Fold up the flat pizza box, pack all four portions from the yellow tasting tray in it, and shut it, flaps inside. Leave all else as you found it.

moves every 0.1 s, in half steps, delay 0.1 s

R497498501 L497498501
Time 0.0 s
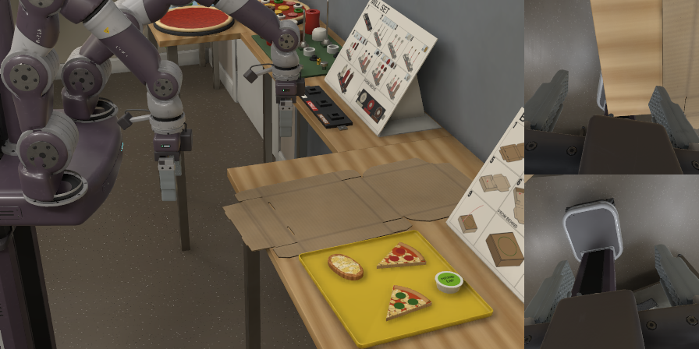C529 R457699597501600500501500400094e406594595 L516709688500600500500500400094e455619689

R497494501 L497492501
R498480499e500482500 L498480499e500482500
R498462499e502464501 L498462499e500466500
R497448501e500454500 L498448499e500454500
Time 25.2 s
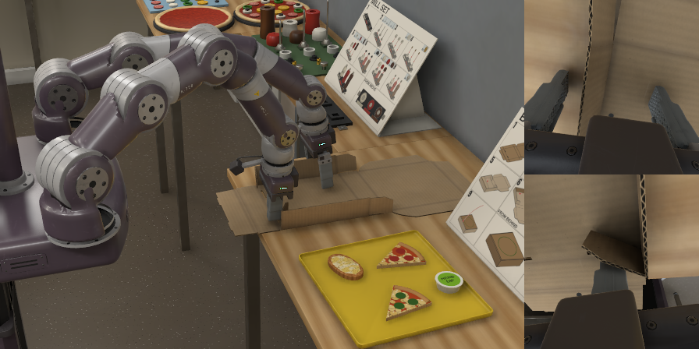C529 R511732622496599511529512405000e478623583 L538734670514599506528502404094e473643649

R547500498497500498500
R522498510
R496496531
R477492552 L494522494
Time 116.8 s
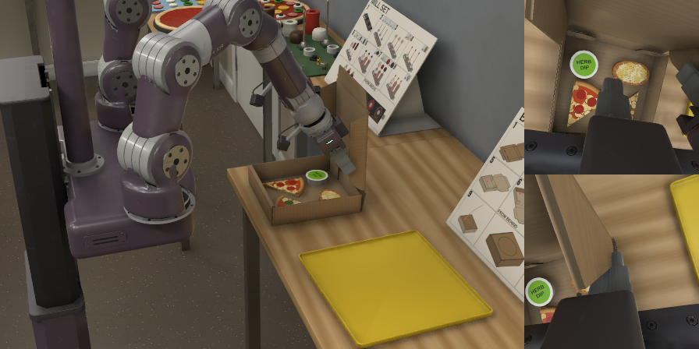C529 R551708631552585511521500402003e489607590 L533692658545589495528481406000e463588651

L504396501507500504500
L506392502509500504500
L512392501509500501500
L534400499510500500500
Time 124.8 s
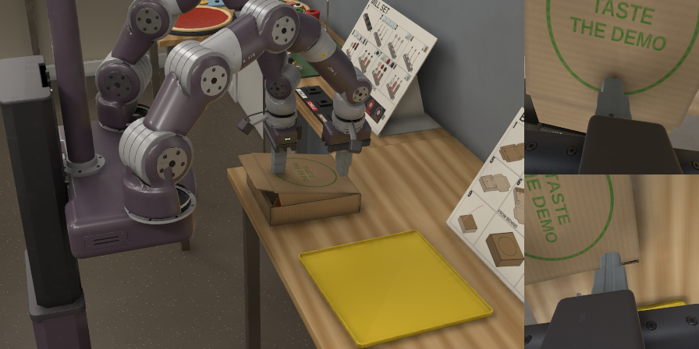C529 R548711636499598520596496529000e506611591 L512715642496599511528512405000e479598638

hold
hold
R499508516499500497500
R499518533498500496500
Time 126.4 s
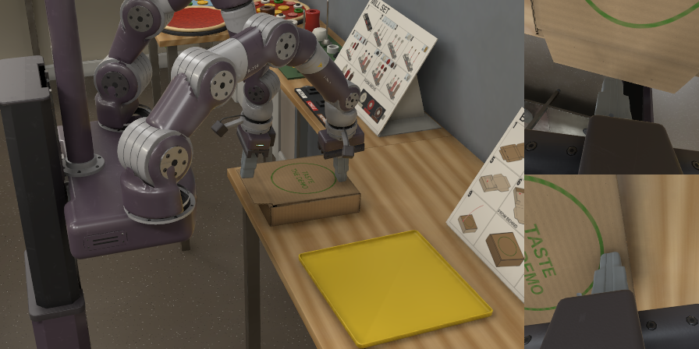C529 R548722648505598518596490528000e506622601 L494715637485598512527516405000e475595635

hold
R492516497 L477512494497498512500
R492518497 L459526489493494524500
R491520496 L467532492494494520500
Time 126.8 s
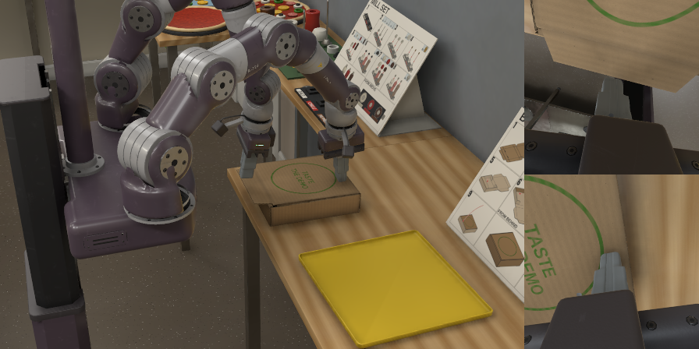C529 R548722648505598518596490528000e506622601 L492716637481598511527516405000e476596635

L488532497495498511500
L503530502498500503500
R489520495 L509528504
L514526505
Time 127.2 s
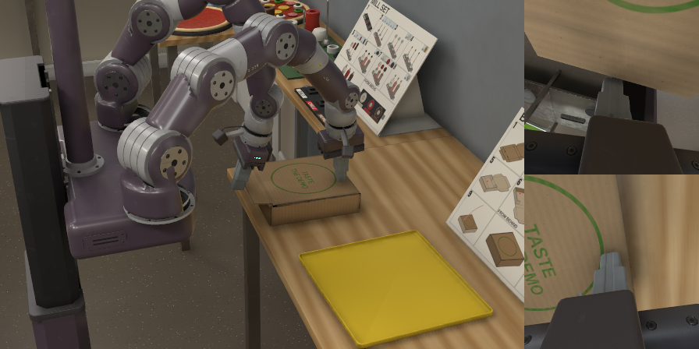C529 R548722648506598518596490528000e506622601 L489724636471595507528516405000e484604635

R487520494 L515524506
L520524506503500492500
R485520494 L522522507505502486500
Re502510504 L525516510508504474500e501498491
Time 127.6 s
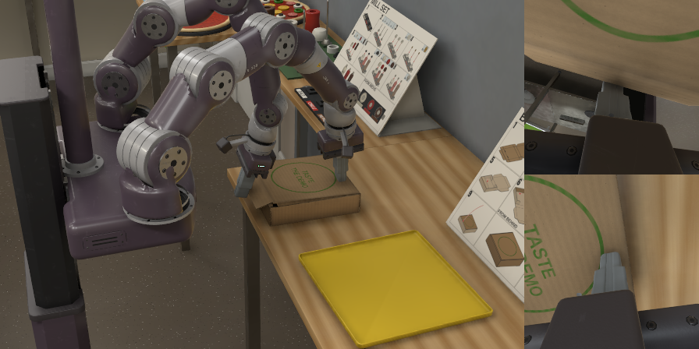C529 R548722648506598518595489528000e506622601 L490728637471595508528516405000e487607635

L529510510509506465500
R487520494 L530502509510506461500
R487518494 L528492505508506460500
R487516494 L523480501507506464500
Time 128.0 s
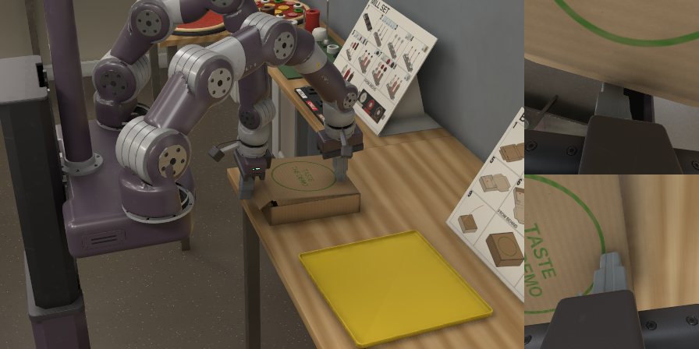C529 R548722648507598519595488528000e506621601 L493730639490598515528517406000e484606633

R486514493 L519472501507506468500
R486512493 L514464497505504479500
R486512493 L511462498
R487514494 L513468499499500502500
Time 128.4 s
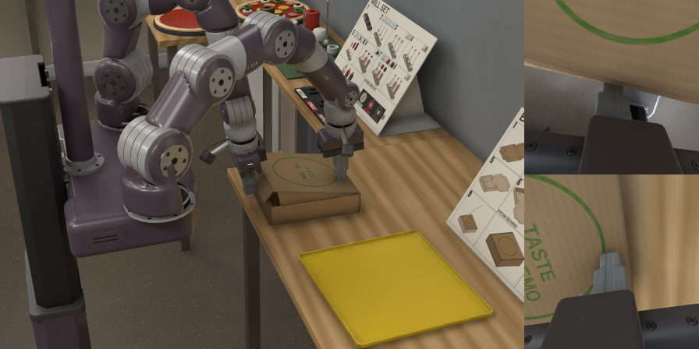C529 R548721648506598518595489528000e506621600 L496726639511597519528516405000e469604633

L516478501498500506500
R487520494 L519490503499500502500
R487524494 L522496503
R487528494 L518498502501500496500
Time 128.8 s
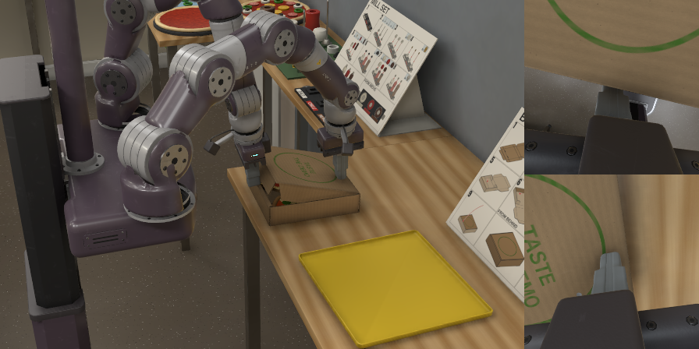C529 R548721648506598518595489528000e505620600 L498722640509598519528516405000e472600634

R487534494 L513498502
R487536494
R487536494 L503496499
L498494499500500500500
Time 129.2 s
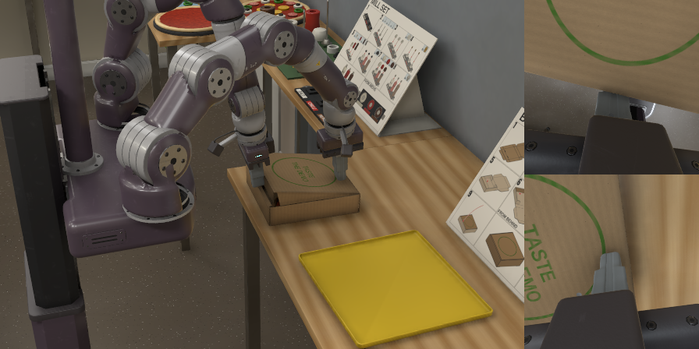C529 R547721648506598518595489528000e506621601 L500722640510598519528516405000e473601634

R489534495 L492494497499500502500
R489532495 L492492497
L495492497
L494496498
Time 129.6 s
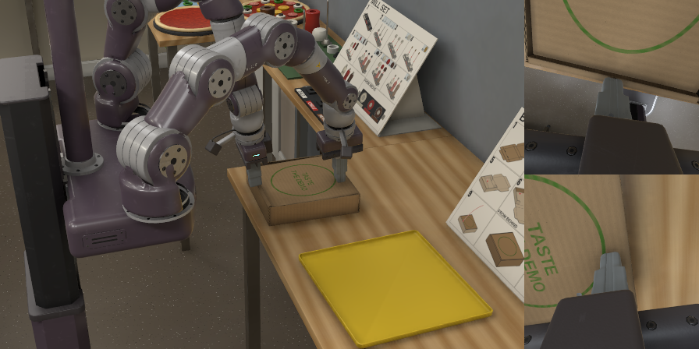C529 R547722648506598518596489528000e506622601 L499721639509598518528515405000e472599634

hold
hold
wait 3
L501500503
hold
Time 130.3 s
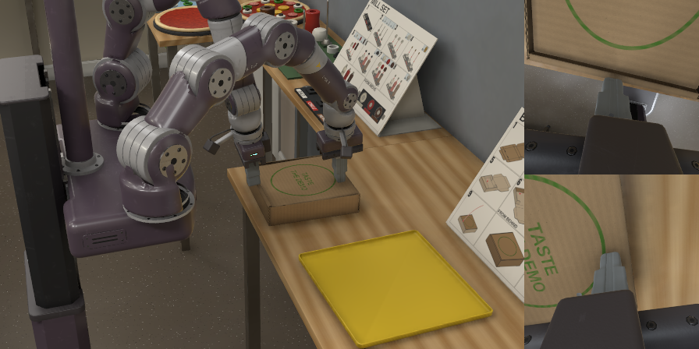C529 R547722648506598518596489528000e506622601 L498721639509598518528515405000e471599633

hold
hold
R493508496 L505490503499500502510
R495486497499500502513 L510476509496500502523
R500454493500502500500 L518462517493500500500
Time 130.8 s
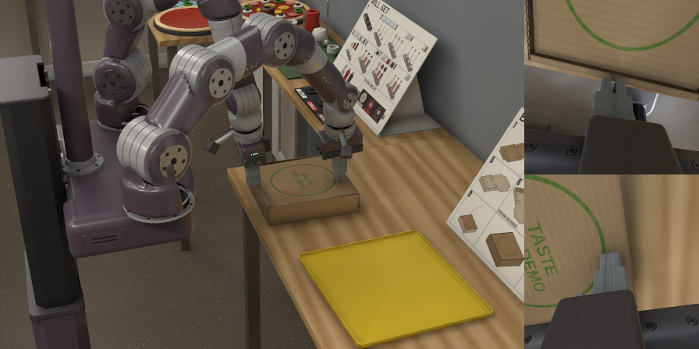C529 R547722648505598517596490528000e506622601 L498721640509598518528515405010e471599634

R501426484500508500519 L520452523492500502517
R498430460496520502500 L513450538491500503500
R498452436494528506515 L506454552491500503513
R497468426491534506500 L498464564492498504500
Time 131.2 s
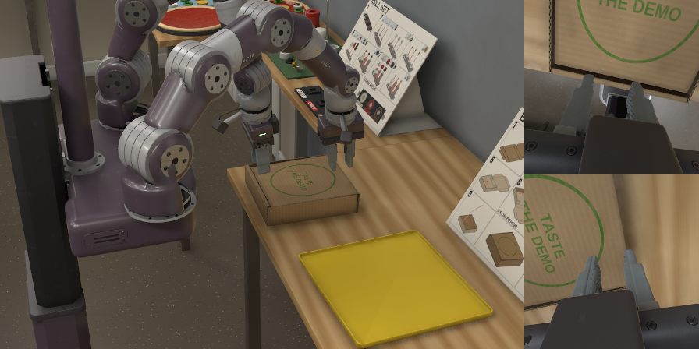C529 R547711644506599516597490521029e503613597 L502712645507599512528510404040e471591640

R498472424491534506516 L491470571495498504514
R498474424491536506500 L487474573495500504500
R498474421491536506515 L487474573495500504513
R496472420491534506500 L487474573495500504500
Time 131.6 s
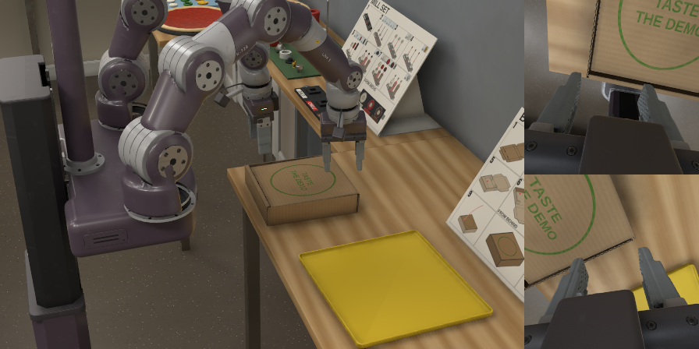C529 R547706629505599510600495498060e501605589 L501705659504600506528505404067e466586650

R497472423491534506513 L487474573497500505510
R497474426491534506500 L487478566497500505500
R497476430491532506506 L490480558497500505504
R496482445492524504500 L491486542
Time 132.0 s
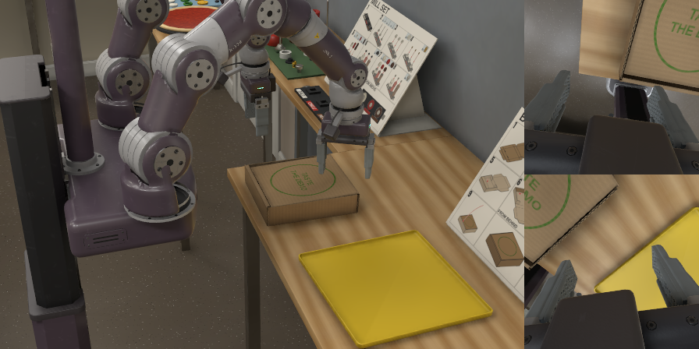C529 R547700612502600503596499471094e500599580 L499700676501600501528500404094e461585659

R497486462495516504500 L493490529501500503500
R497492479 L494494515
R498496492499504502500
L498498499500500500500
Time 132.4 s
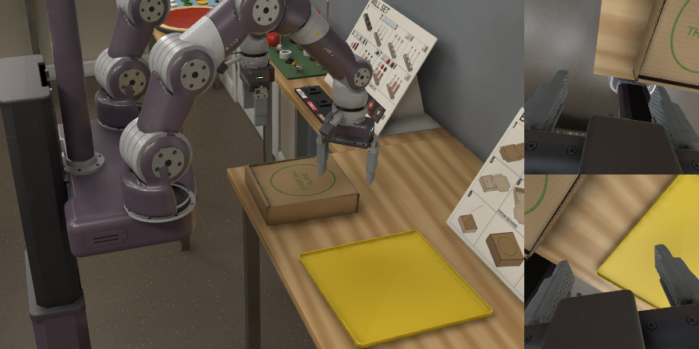C529 R546698605500600501592500462094e499597578 L498698681500600500528500404094e460585661

hold
L498500499
hold
hold
